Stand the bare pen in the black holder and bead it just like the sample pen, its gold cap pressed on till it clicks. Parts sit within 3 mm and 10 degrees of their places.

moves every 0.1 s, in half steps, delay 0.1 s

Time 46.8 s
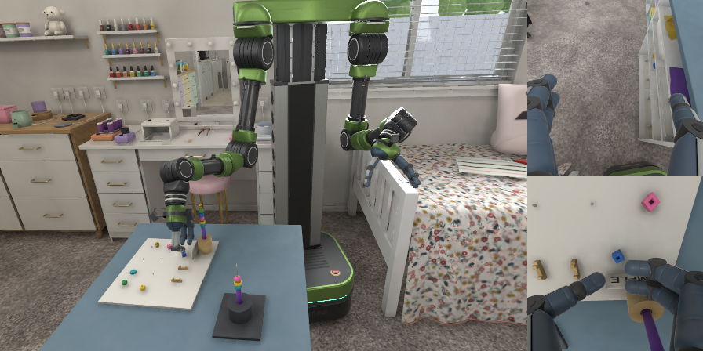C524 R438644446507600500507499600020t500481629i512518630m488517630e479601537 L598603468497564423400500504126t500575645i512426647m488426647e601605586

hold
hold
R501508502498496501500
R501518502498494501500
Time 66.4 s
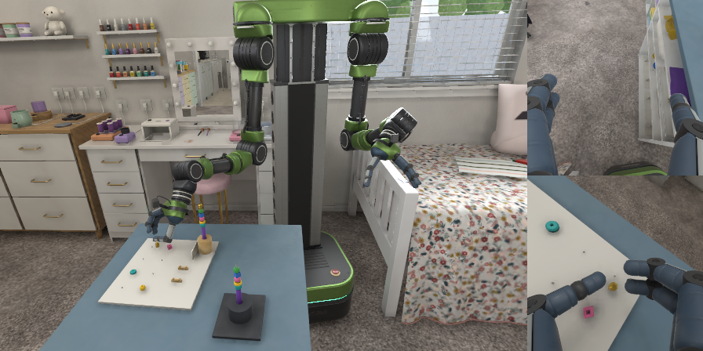C524 R410641458432571482448471580018t500482630i512517631m488517630e487605553 L598603468497564423400500504126t500575645i512426647m488426647e601605586

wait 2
R501498502
hold
R501504502
R501516502
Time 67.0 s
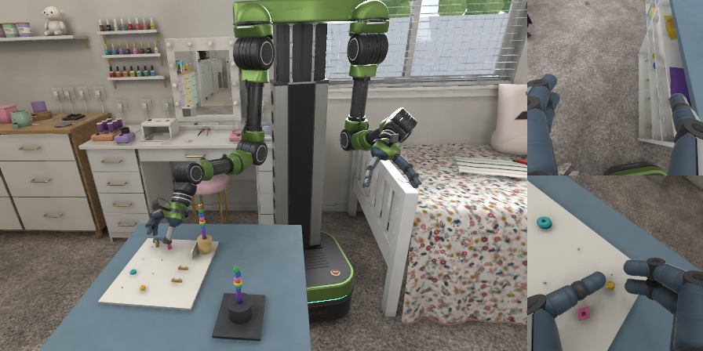C524 R409642458432571482449471581018t500482630i512517631m488517630e488605553 L598603468497564423400500504126t500575645i512426647m488426647e601605586

R501524502
R501526502498502501500
R501524502t500505500i500495500m500495500
R501522502
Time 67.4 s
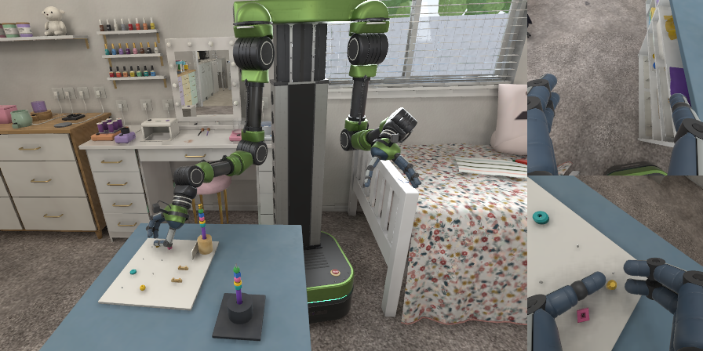C524 R409646458431571482449471581018t500482630i512517631m488517630e488605553 L598603468497564423400500504126t500575645i512426647m488426647e601605586

R501518502
Rt500503498i500498499m500499499
Rt500501499i500499500m500501500
Rm500499500
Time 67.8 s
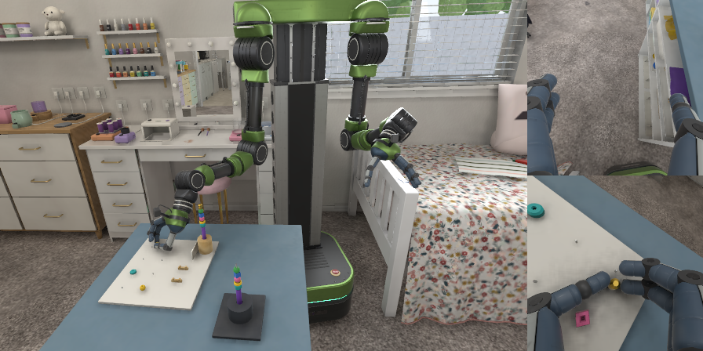C524 R409649458431570482450471582009t500487629i512512630m488513630e488605554 L598603468497564423400500504126t500575645i512426647m488426647e601605586

R502500501t500504501i500496501m500496501
Ri500495500
Rt500502501i500495500m500500501
Rt500498500i500495500
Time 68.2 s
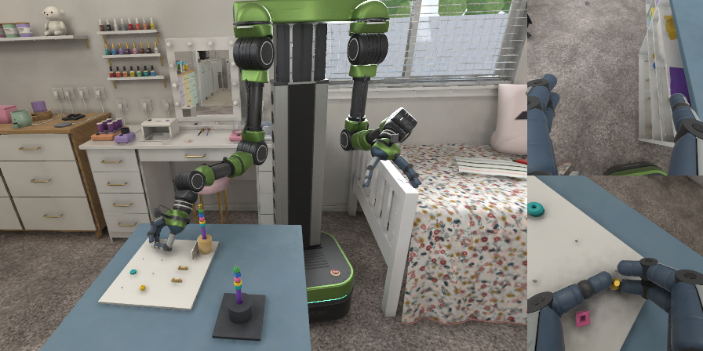C524 R410649458431570482450471582004t500489630i512509631m488512631e488605554 L598603468497564423400500504126t500575645i512426647m488426647e601605586

Rt500502498i500500499m500497498
Rt500504498i500500499m500496498
R499492502
R501480502
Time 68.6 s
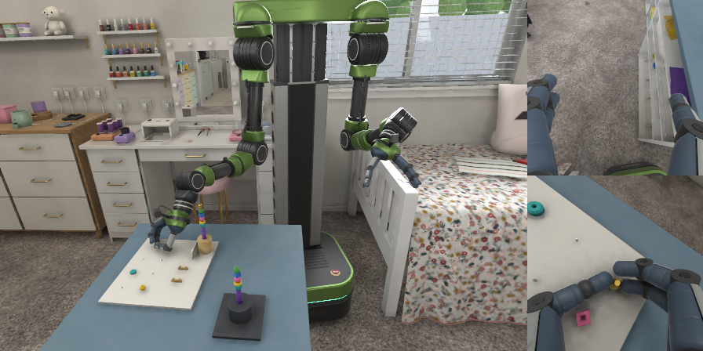C524 R410649458431570482450471582003t500490629i512507630m488512631e488605554 L598603468497564423400500504126t500575645i512426647m488426647e601605586

R502462499500498500500m500496498
R505442494t500502499
R511420480500492500500
R522402460502486499500
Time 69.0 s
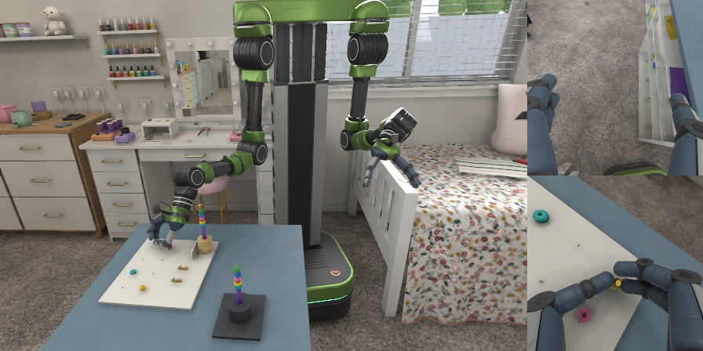C524 R410643458431570482449471581002t500490629i512507630m488512631e487605553 L598603468497564423400500504126t500575645i512426647m488426647e601605586

R533390442502480499500
R538384432502476499500
R543382429502474501500
R547384426502472501500
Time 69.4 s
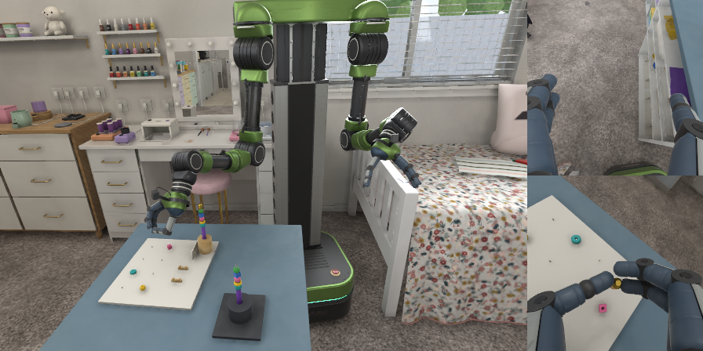C524 R415626448434571475440470575002t500490629i512507630m488512631e484603545 L598603468497564423400500504126t500575645i512426647m488426647e601605586

R554390421502470501500
R565402418502468501500
R578418412502464501500
R588436411502460501500
